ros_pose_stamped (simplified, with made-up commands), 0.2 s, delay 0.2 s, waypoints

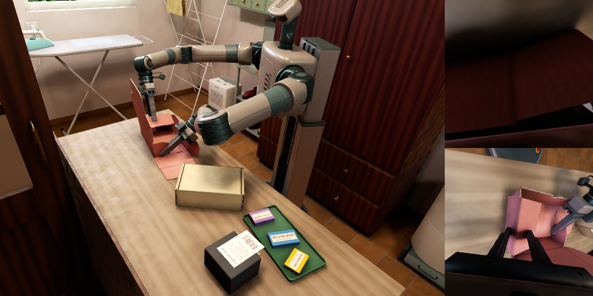R 658 -50 78, -10 42 -90, -22 88 43, 47. L 625 167 19, 78 22 -59, -26 96 0, 2. Base. Camera 635 1255 767, -21 -81 -55, -98 21 6
right_pose: {position: {x: 0.6577, y: -0.0500, z: 0.0781}, orientation: {x: 0.120, y: -0.968, z: -0.217, w: 0.023}}
right_gripper: {position: 0.0468}
left_pose: {position: {x: 0.6254, y: 0.1667, z: 0.0192}, orientation: {x: -0.118, y: 0.885, z: 0.062, w: 0.446}}
left_gripper: {position: 0.0020}
base: {forward: 0.0000, left: 0.0000, turn_left: 0.000}

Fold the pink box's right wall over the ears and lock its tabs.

right_pose: {position: {x: 0.6606, y: -0.0443, z: 0.0775}, orientation: {x: 0.123, y: -0.980, z: -0.156, w: 0.013}}
right_gripper: {position: 0.0396}
left_pose: {position: {x: 0.6267, y: 0.1661, z: 0.0168}, orientation: {x: -0.117, y: 0.885, z: 0.063, w: 0.446}}
left_gripper: {position: 0.0459}
base: {forward: 0.0000, left: -0.0001, turn_left: 0.000}
